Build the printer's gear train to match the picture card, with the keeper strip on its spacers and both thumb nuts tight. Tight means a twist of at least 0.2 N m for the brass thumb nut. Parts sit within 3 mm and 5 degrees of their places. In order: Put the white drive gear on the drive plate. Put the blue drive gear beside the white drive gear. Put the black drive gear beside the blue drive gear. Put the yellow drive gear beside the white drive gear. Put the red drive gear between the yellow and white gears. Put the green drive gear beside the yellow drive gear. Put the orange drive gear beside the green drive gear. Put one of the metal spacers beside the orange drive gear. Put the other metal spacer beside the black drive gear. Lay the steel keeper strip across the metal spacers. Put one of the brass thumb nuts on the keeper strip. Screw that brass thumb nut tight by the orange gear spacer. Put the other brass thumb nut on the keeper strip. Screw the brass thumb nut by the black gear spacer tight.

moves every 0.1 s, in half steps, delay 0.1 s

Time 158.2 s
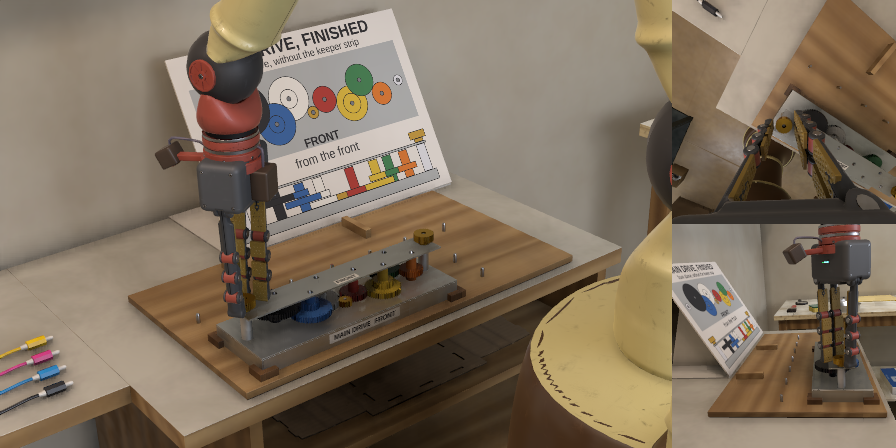C526 R468664538501600500532500595036e525514500

R503496501500492500500
R503496501500450500500
R503496501500406500500
R504498500500382500500
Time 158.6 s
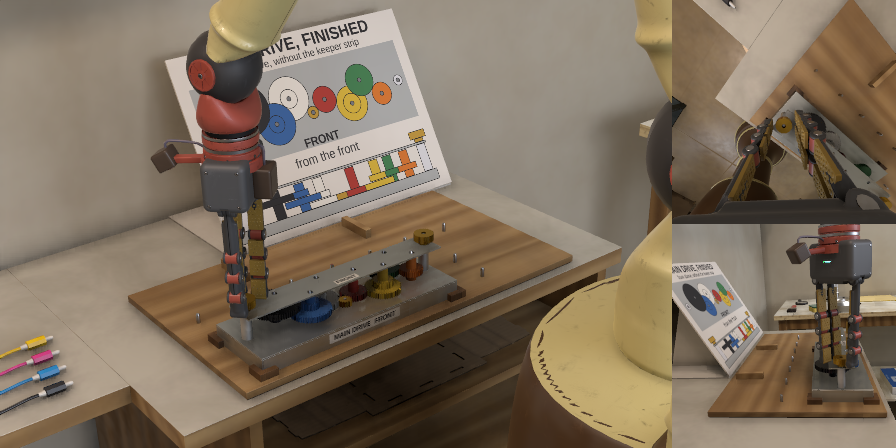C526 R468664538501600500509500600036e525514500

R504498500500378500500
R503496501500376500500
R503496501500376500500
R503496501500378500500
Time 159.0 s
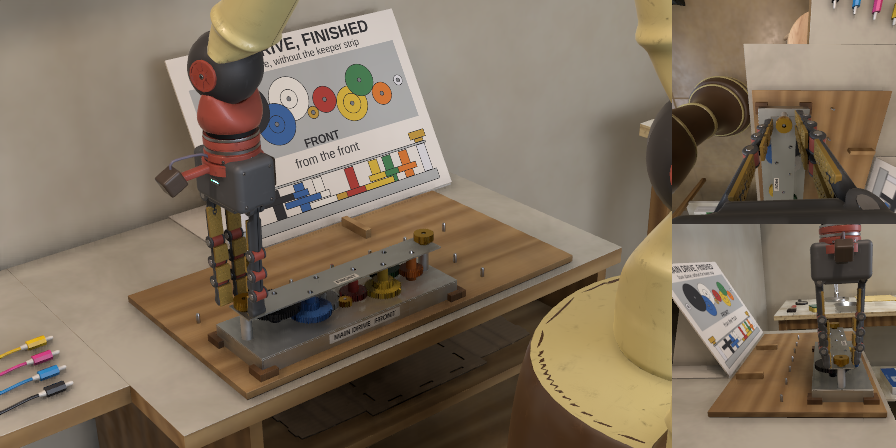C526 R468664538500600500429500570036e525514500

R503498501499378498500
R503496501501378497500
R503498501500378500500
R503496501500376500500
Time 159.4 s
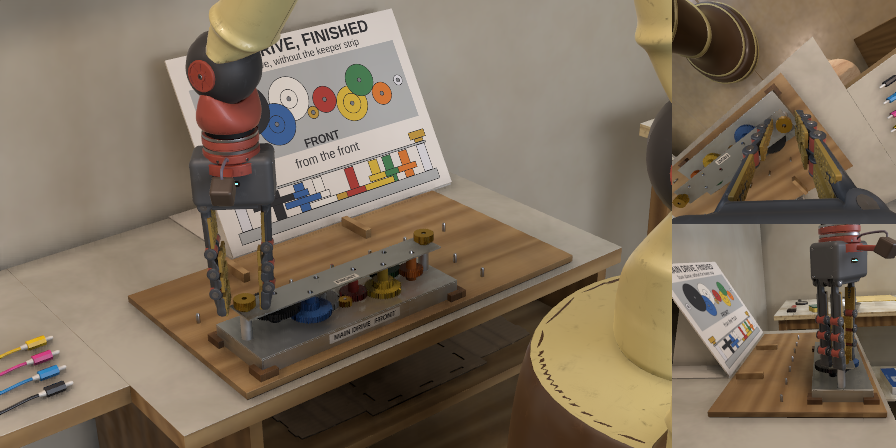C526 R468664538501600501401501490036e524514500

R504496500500376500500
R503496501500378500500
R503498501499378498500
R503498501501378497500
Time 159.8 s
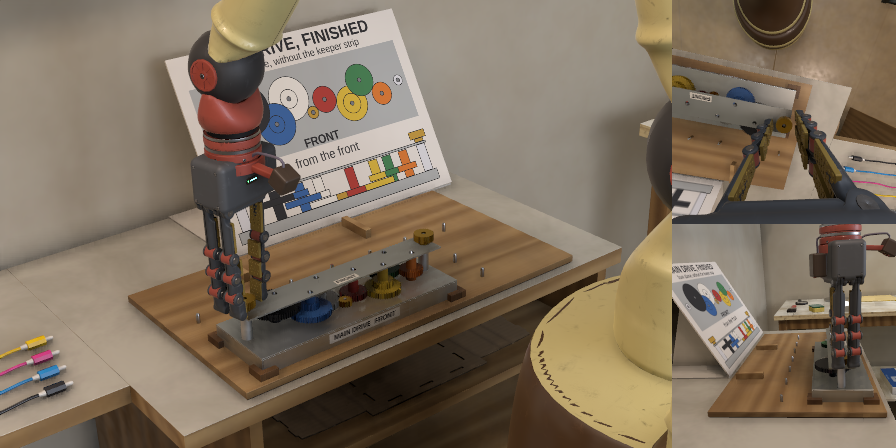C526 R468664538500600500445500416036e525514500

R502498499500376500500
R502496499500376500500
R503496501500378500500
R503496501500378500500
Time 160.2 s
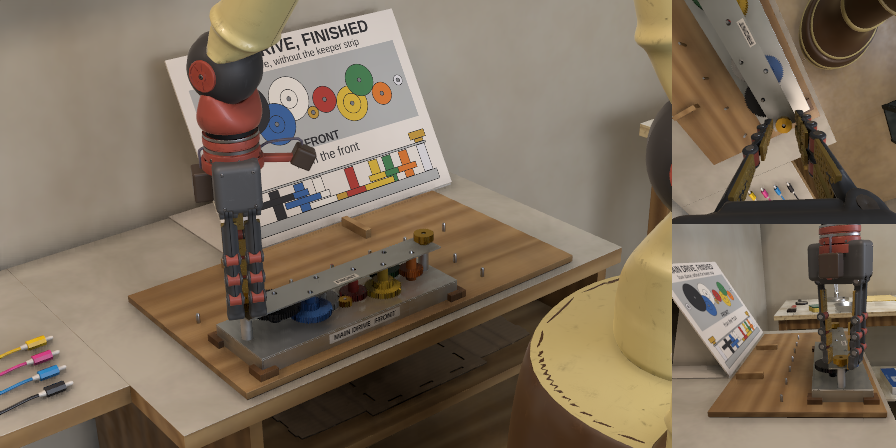C526 R468664538501600500530500405036e524514500

R503498501500378500500
R503498501500378500500
R503496501500378500500
R503496501500376500500
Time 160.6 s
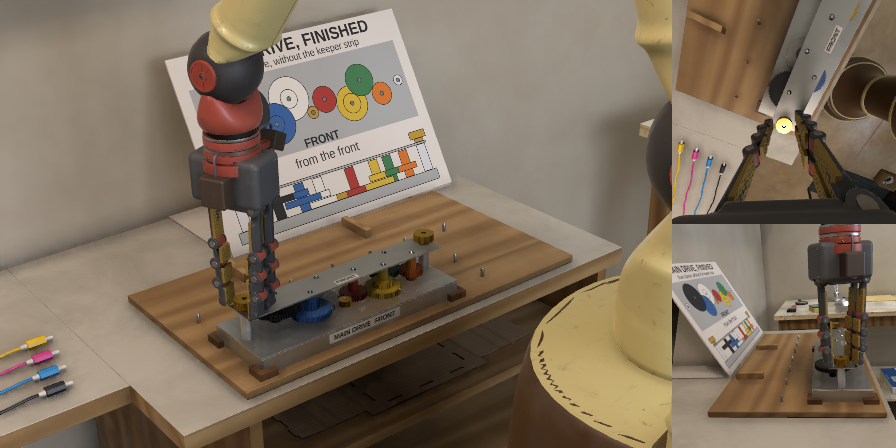C526 R468665538500600500593500463036e525514500

R503496501502376499500
R503498501502378499500
R502496499500386500464
R504496500499426498500
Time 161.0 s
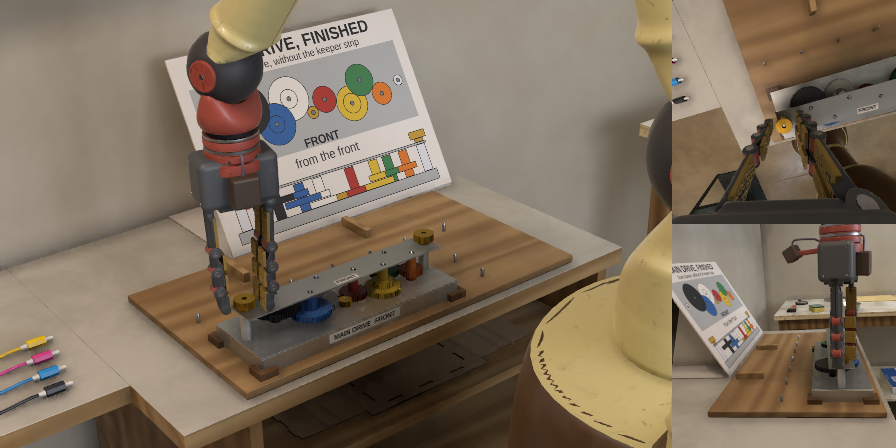C526 R468664538500600501588499548036e524514500

R504496500500470500500
R503498501
hold
hold
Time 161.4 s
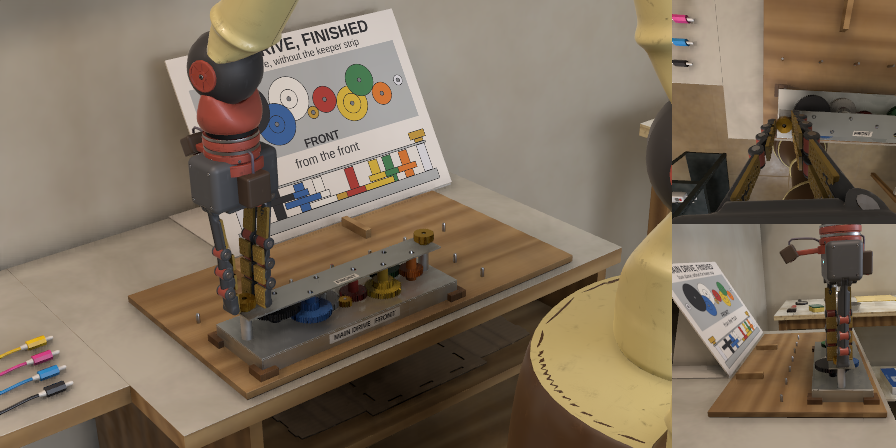C526 R468664538500600501575499567024e525514500

hold
hold
R503496501500510500500
R503496501500550500500
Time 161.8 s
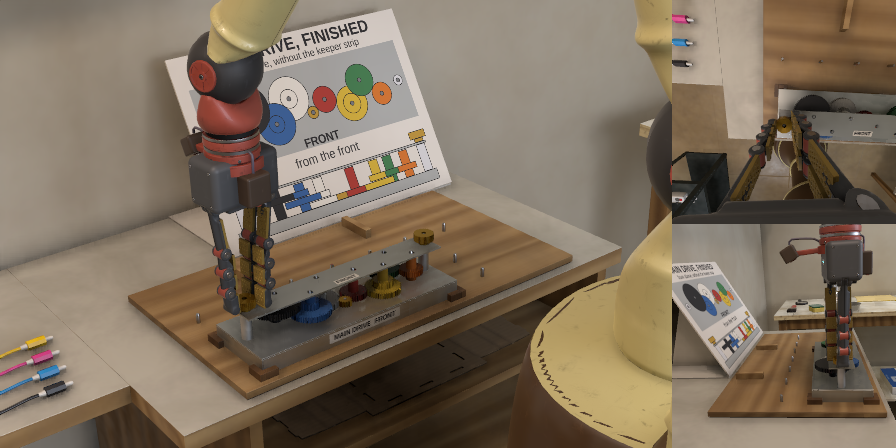C526 R468664538500600501575499566024e525514500

R503496501500594500500
R503496501500618500500
R503496501501622502500
R503496501501622502500
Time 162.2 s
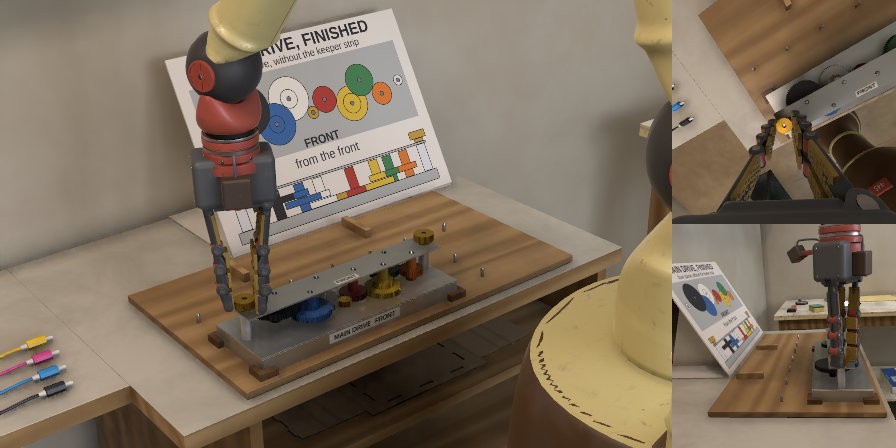C526 R468664538501600500600499505024e524514500

R503496501499622503500
R503496501499624503500
R503496501501624502500
R503496501501624502500
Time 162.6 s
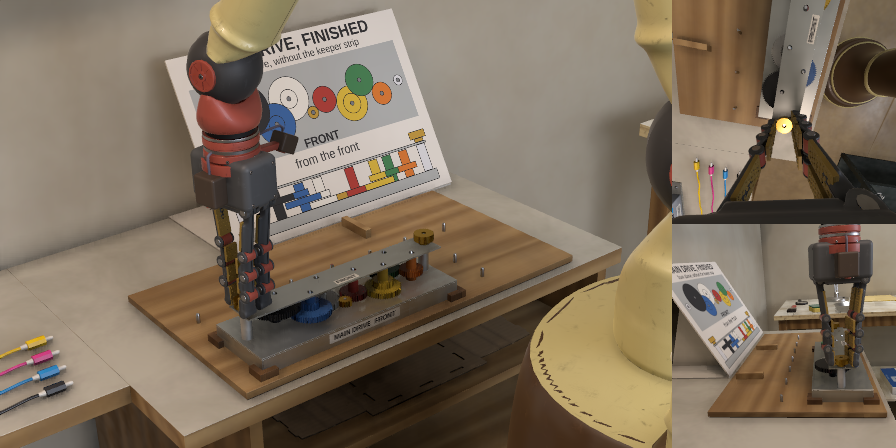C526 R468664538501600500567500426024e525514500

R503496501501622502500
R503496501499622503500
R503496501501622502500
R503496501501624502500
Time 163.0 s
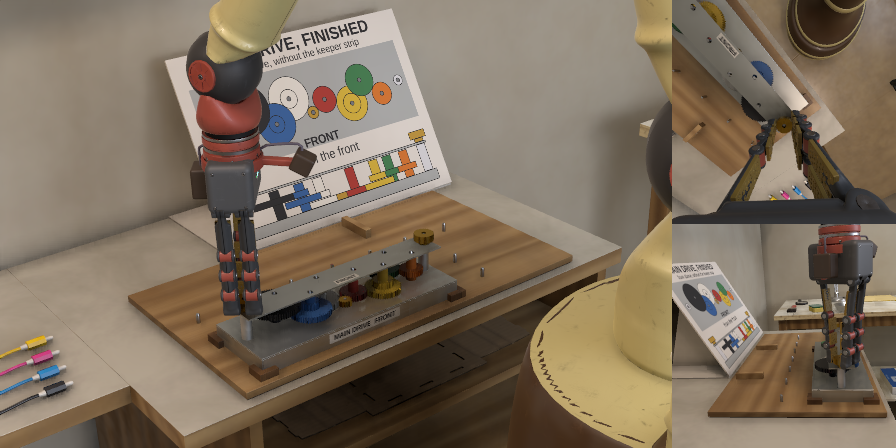C526 R468664538501600500486500401024e525514500

R503496501501624502500
R503496501501624502500
R503496501501622502500
R503496501501622502500
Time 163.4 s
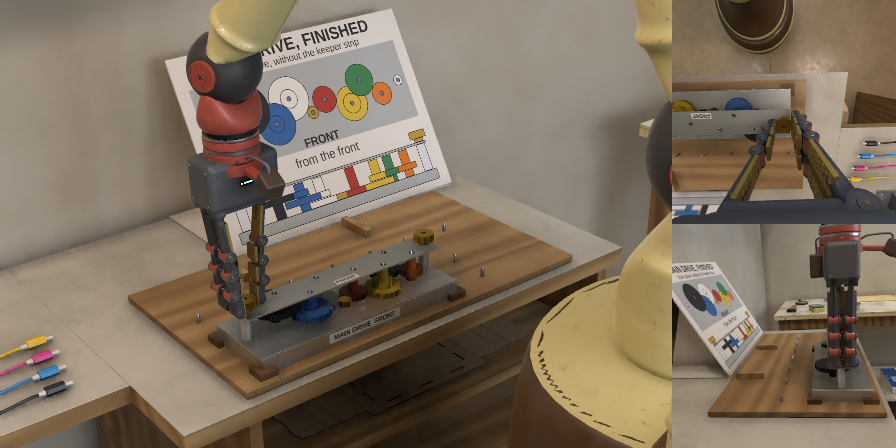C526 R468664538501600501414501449024e525514500

R503496501501624502500
R503496501499624503500
R503496501499622503500
R503496501501622502500
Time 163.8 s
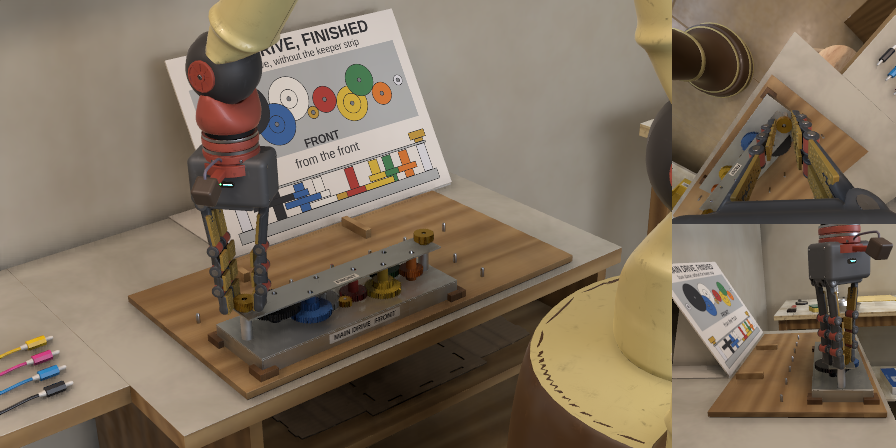C526 R468665538501600500406501534024e524514500

R503496501501624502500
R503496501501624502500
R503496501501624502500
R503496501501622502500
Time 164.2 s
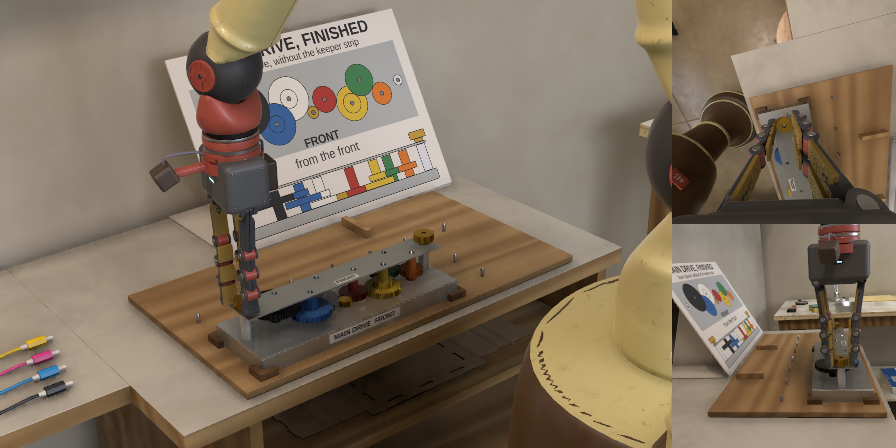C526 R468665538501600500467501594024e525514500

R503496501503614501500
R503496501503574501500
hold
R503496501500506500500
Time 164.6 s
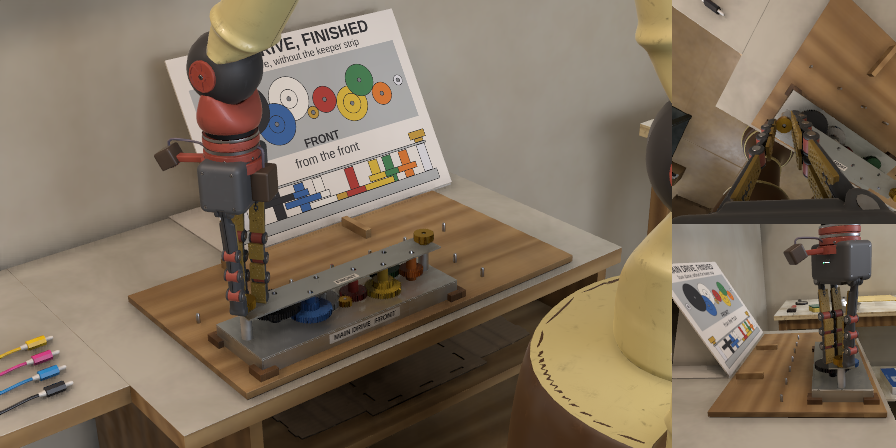C526 R468665538501600500531500595024e525514500

hold
hold
R503496501500498500512
hold
hold
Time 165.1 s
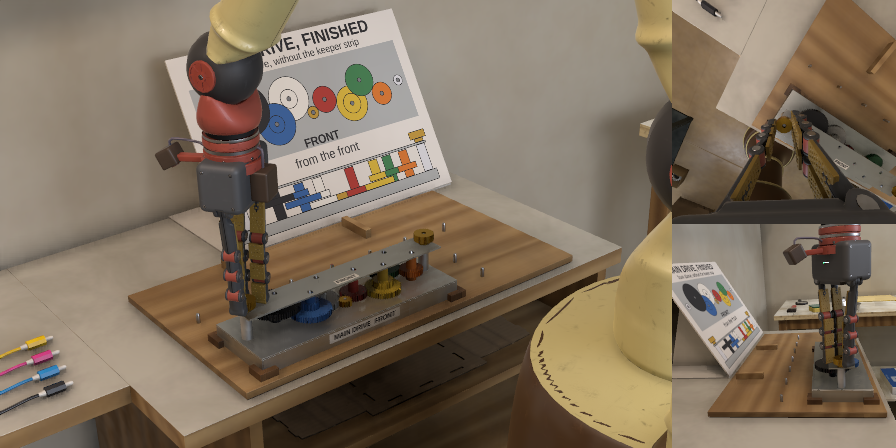C526 R468665538501600500532500595024e525514500

hold
hold
hold
R503496501500492500500
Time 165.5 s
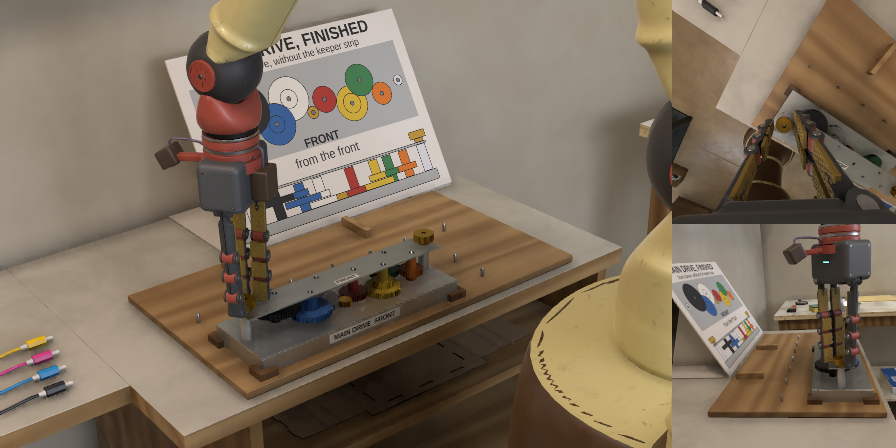C526 R468664538501600500532500595036e525514500

R503496501500452500500
R503496501500408500500
R503498501500384500500
R503498501500380500500
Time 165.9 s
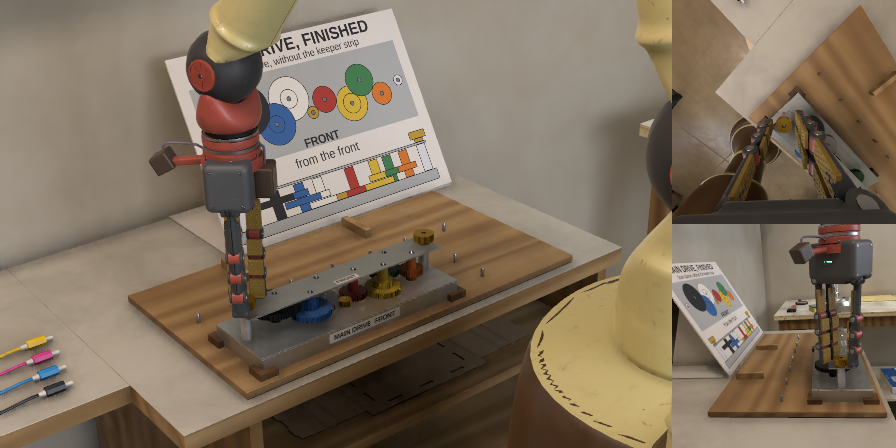C526 R468664538501600500499500600036e525514500

R504498500500378500500
R504496500499378498500
R503496501499378498500
R501496502500378500500
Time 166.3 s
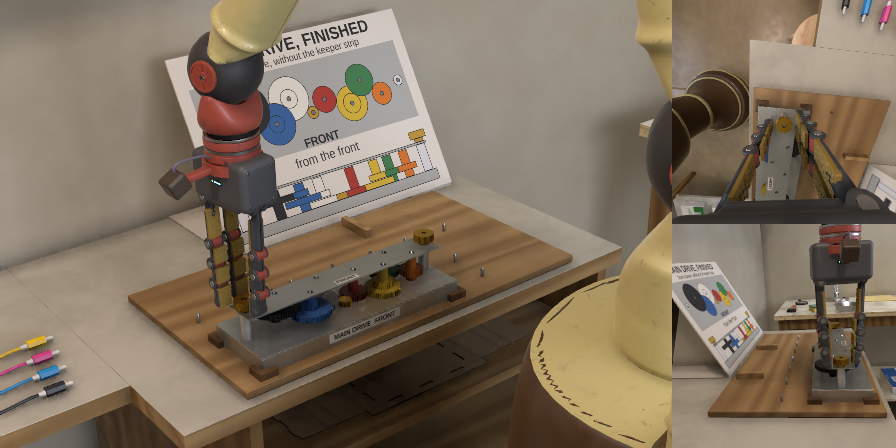C526 R468664538501600500423500563036e525514500

R503498501500378500500
R504496500500380500500
R504496500499380498500
R503496501500378500500
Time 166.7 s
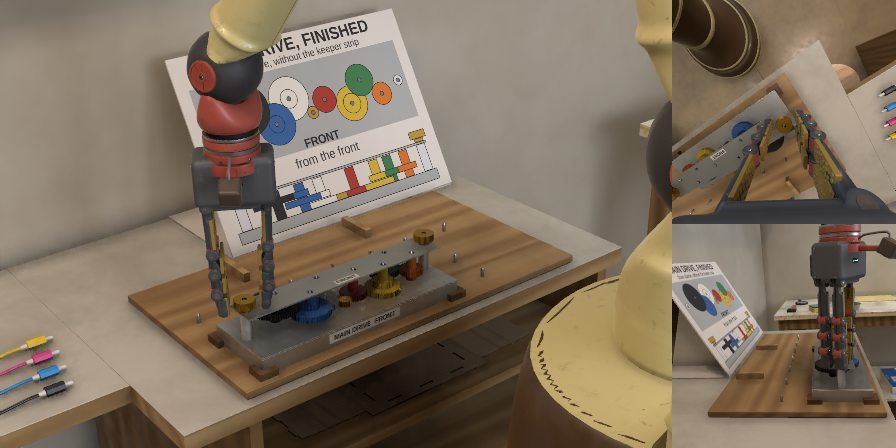C526 R468664538500600501402501481036e525514500

R501498502500378500500
R503498501500378500500
R503496501499380498500
R503496501502380499500
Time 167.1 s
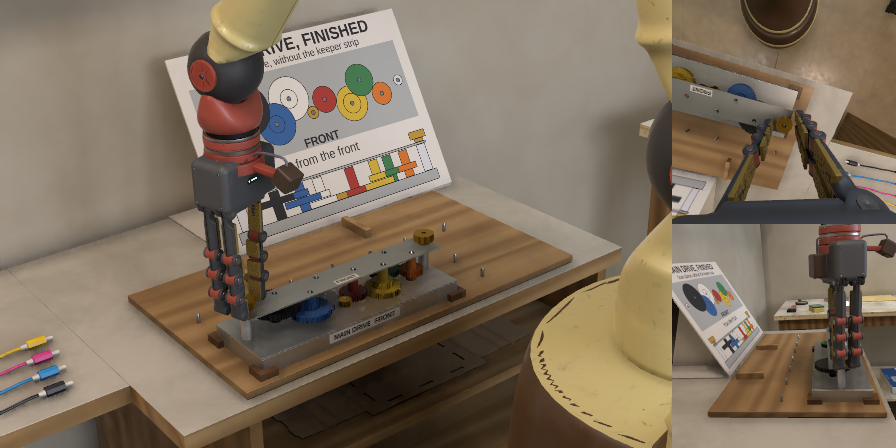C526 R468664538500600500452500412036e525514500

R502496499500378500500
R503498498500386500464
R503496501500428500500
R503498501500472500500
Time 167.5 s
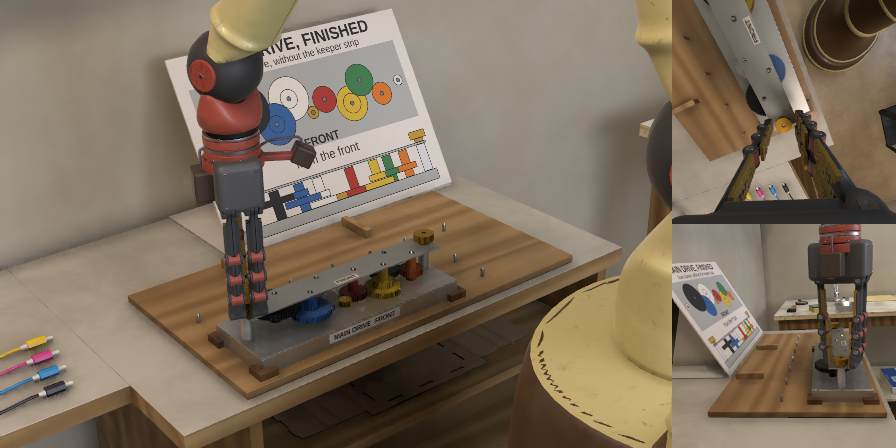C526 R468664538500600500534500406036e525514500

hold
hold
R503496501
hold
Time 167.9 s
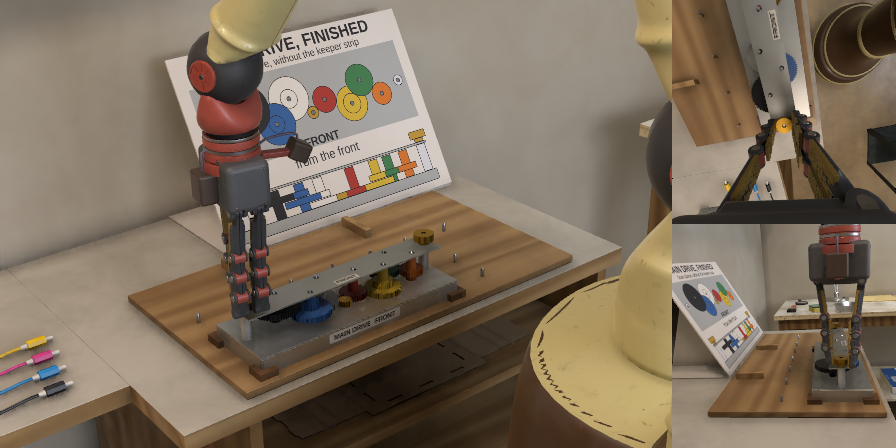C526 R468665538501600500546500411024e525514500

hold
R503496501500508500500
R503496501500544500500
R503496501500584500500
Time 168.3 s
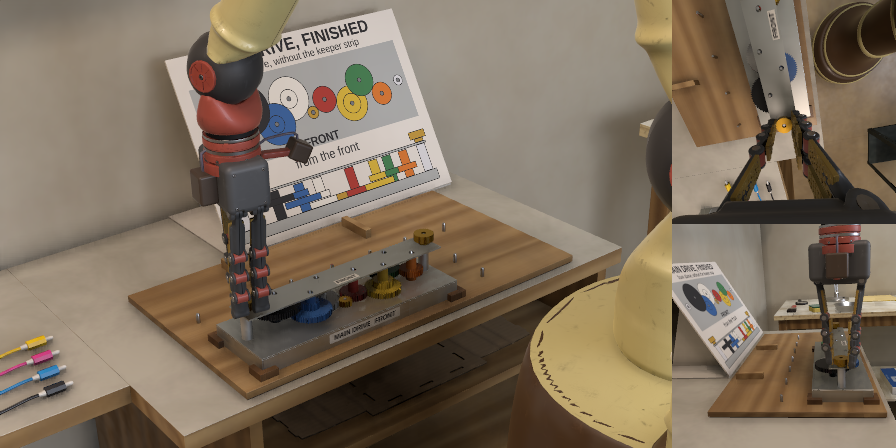C526 R468665538501600500544500410024e525514500

R503496501501604502500
R503496501501610502500
R503496501501610502500
R501496502501610502500
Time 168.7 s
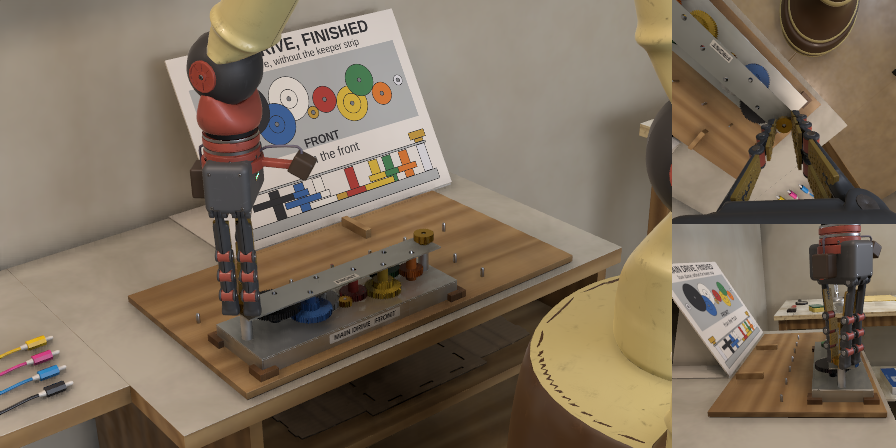C526 R468665538501600500478501402024e525514500

R501496502501610502500
R500496504501610502500
R500496504501610502500
R502496503501610502500
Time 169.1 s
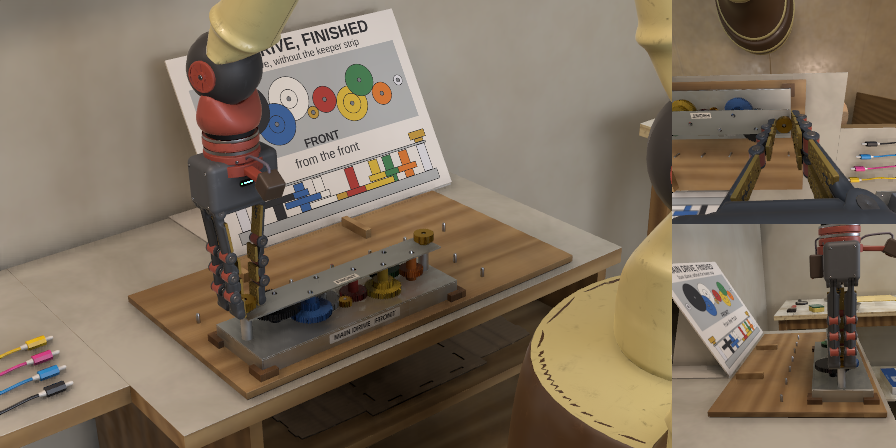C526 R468665538501600500415501447024e524514500

R503496505501610502500
R505496504501612502500
R505494504501612502500
R505494504501612502500
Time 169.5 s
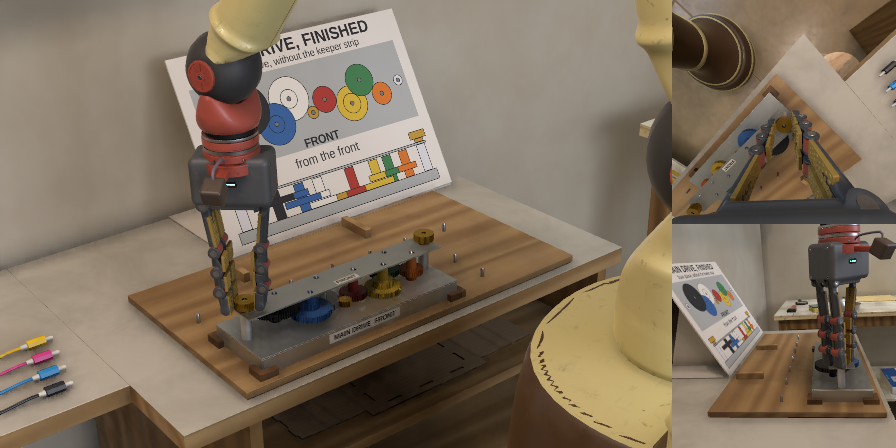C526 R468665538501600500403501523024e524515500

R507496503501612502500
R506496501503612501500
R506496501503612501500
R506496501501608502500
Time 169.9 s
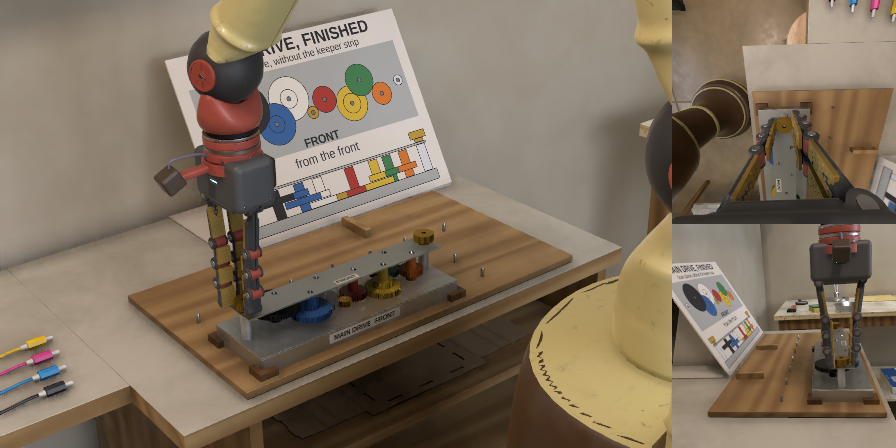C526 R468665538501600500448500585024e525514500

R503496501500590500500
R503496501500568500500
R503496501500544500500
R503496501500526500500
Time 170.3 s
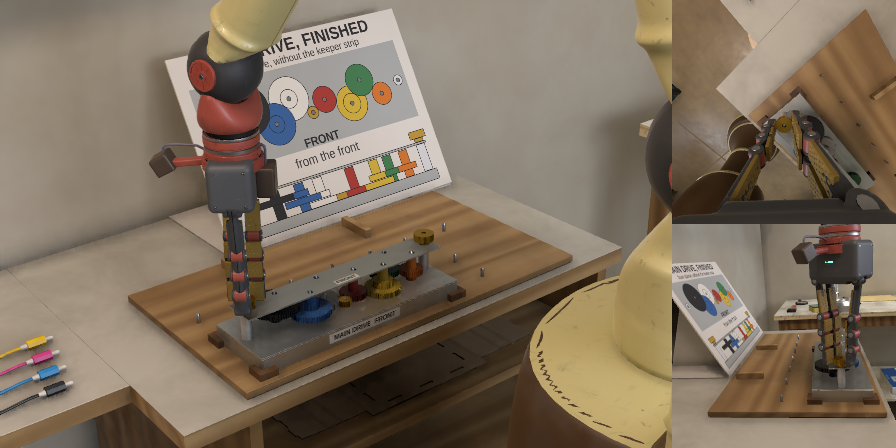C526 R468664538500600500509500600024e525514500

R503496501500514500500
hold
hold
R503496501500504500500
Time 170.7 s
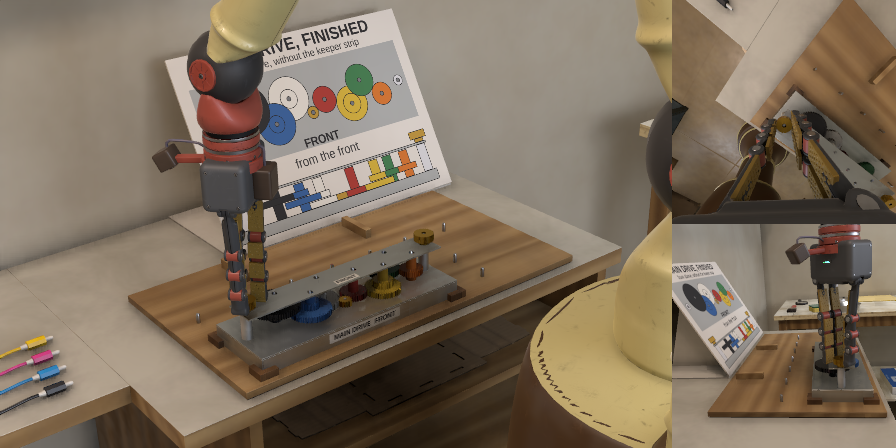C526 R468664538501600500522500598023e525514500

R503496501500510500500
hold
hold
hold
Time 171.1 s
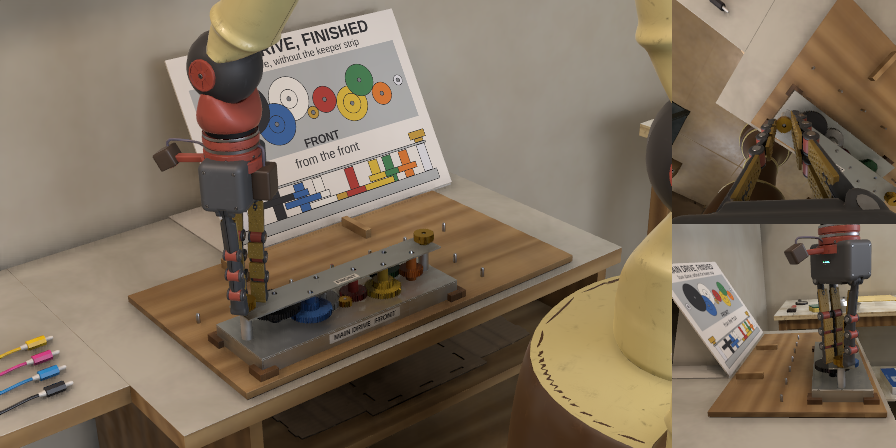C526 R468664538501600500525500597023e525514500

R503496501501502502513
hold
hold
hold
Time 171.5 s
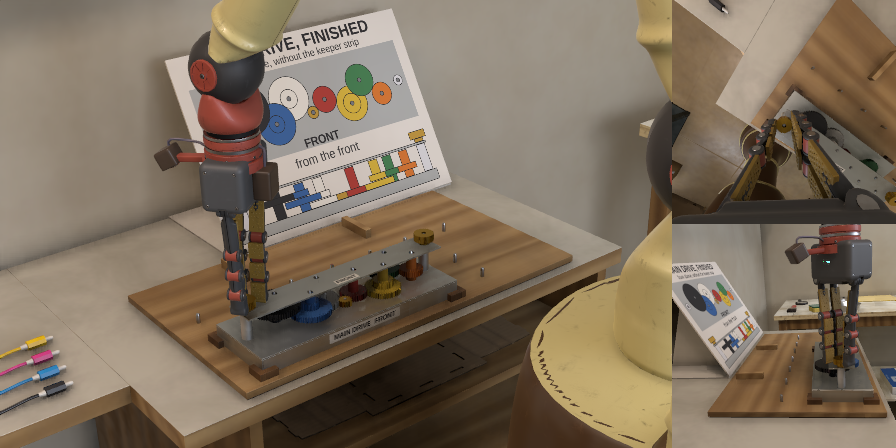C526 R468664538500600500526500597024e525514500

hold
hold
R503490501
R504478500
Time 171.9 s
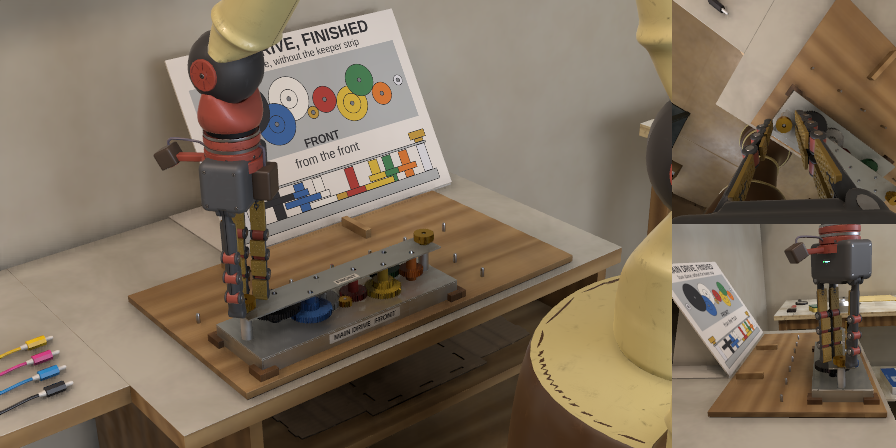C526 R468664538500600500526500596037e525514500

R503454501500500500534
R503428501
R503414501
R504420500
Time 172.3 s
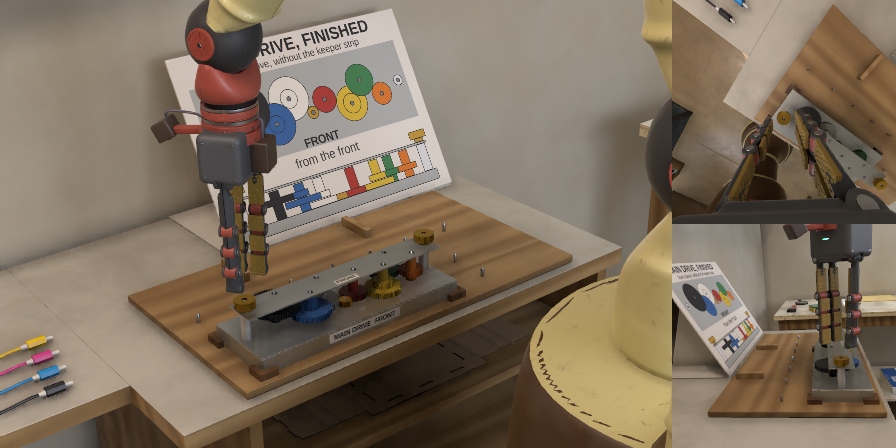C526 R468654538500600500526500596036e529510497

R503436501
R503458501
R501476502
hold
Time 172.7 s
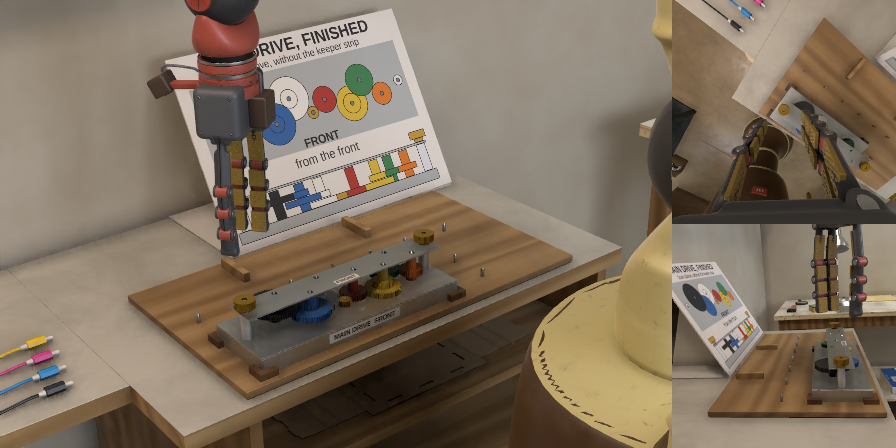C526 R468642538500600500526500596059e535504493

R502494499
hold
R504496500
hold
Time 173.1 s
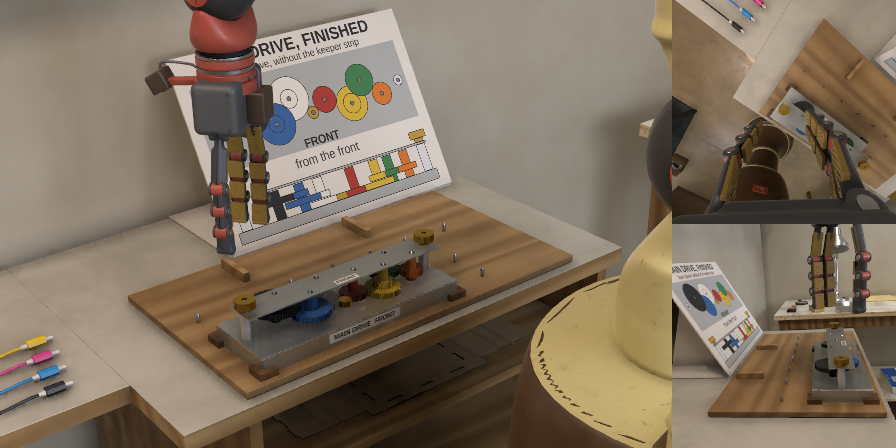C526 R468642538500600500526500596070e535504493

hold
hold
R503498501
hold
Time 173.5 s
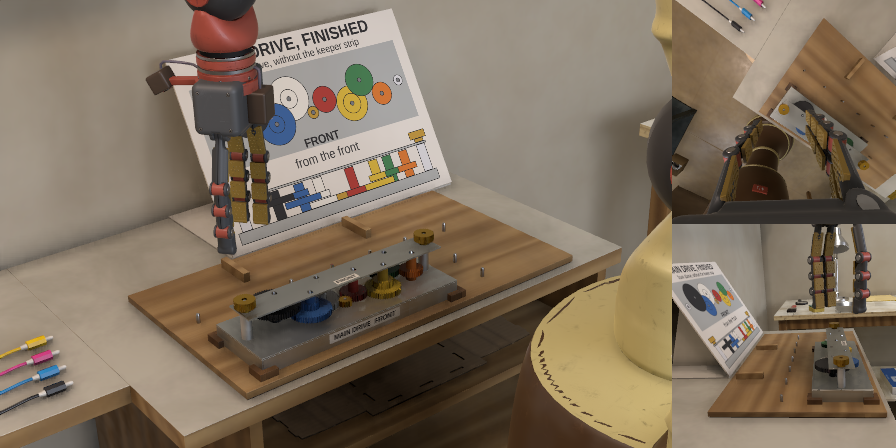C526 R468642538500600500526500596070e535504493

hold
hold
hold
hold
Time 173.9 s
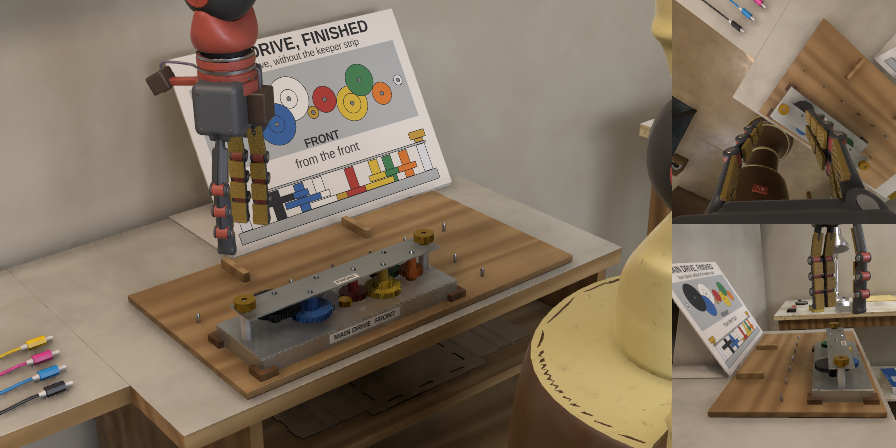C526 R468642538500600500526500596071e535504493

done
